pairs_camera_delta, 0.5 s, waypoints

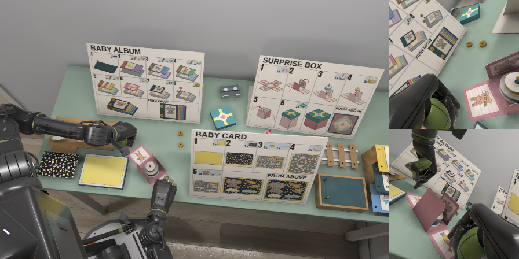R -117 200 1140, 3 -8 100, 20 -98 -9, 0, tips 21 44 80, 18 45 123, 6 44 75, -10 40 66, -22 38 59. L -247 57 1203, -4 53 85, -59 67 -45, 0, tips 21 -44 80, 17 -47 124, 6 -44 74, -10 -40 66, -23 -38 59. Base. Camera 1147, 0 -42 -91

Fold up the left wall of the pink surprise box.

R: position x=+0 y=+9 z=+17 rotation rx=+0.1 ry=+0.0 rz=+0.0 thumb thumb_x=+0 thumb_y=+1 thumb_z=+0 index index_x=+0 index_y=+2 index_z=+0 middle middle_x=+0 middle_y=+0 middle_z=+1 ring ring_x=+0 ring_y=+0 ring_z=+0 little little_x=+0 little_y=+0 little_z=+0 | L: position x=+0 y=+9 z=+18 rotation rx=+0.1 ry=-0.1 rz=-0.5 thumb thumb_x=+1 thumb_y=+0 thumb_z=+0 index index_x=+0 index_y=-1 index_z=+1 middle middle_x=+0 middle_y=+0 middle_z=+0 ring ring_x=+0 ring_y=+0 ring_z=+1 little little_x=+0 little_y=+0 little_z=+0 | base forward=+0 left=+0 turn_left=+0.0
